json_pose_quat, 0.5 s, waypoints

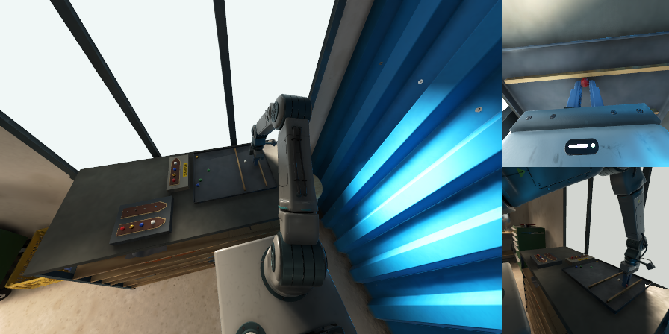R 633 -53 25, 0 8 -100, -100 2 0, 14. Base. Camera -1 132 770, 62 -15 -77, -24 -97 0
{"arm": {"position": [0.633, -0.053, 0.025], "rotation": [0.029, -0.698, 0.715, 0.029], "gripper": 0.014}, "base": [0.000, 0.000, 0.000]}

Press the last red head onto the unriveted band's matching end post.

{"arm": {"position": [0.616, 0.014, 0.082], "gripper": 0.000}}
